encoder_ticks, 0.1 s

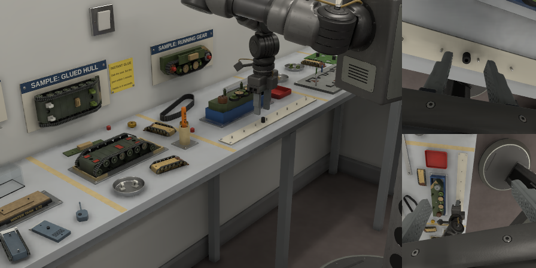R joints 163 -3 -138 82 -51 78 -137, 457 -77 507, 0 0 -100, -79 -61 0, 110. L joints 103 33 -121 132 -65 -7 27, 390 233 51, 0 0 -100, 38 -92 0, 44. Torso joints 692. Base. Camera -904 1157 694, 80 -43 -42, -48 -88 -2
3900,2010,473,2983,1467,2938,486,110,3224,2422,672,3551,1310,1969,2356,44,692,0,0,2048

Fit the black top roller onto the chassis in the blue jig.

3900,2011,474,2983,1467,2938,486,110,3217,2420,671,3554,1310,1960,2323,44,692,0,0,2048
